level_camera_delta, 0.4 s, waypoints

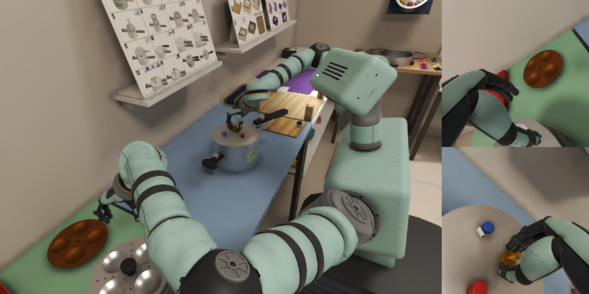R 30 527 910, 0 100 0, -74 0 67, 23, tips 13 22 104, 20 56 106, 5 58 106. L -261 468 409, 0 100 0, 100 0 -9, 59, tips 12 -4 104, 18 -75 105, 3 -76 105. Base. Camera 685, -3 56 83, 100 5 0

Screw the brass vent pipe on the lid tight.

R500500501500501500479t501507499i499493499m500493499 L500500500500500500501t500500500i500500500m500500500 B500500500
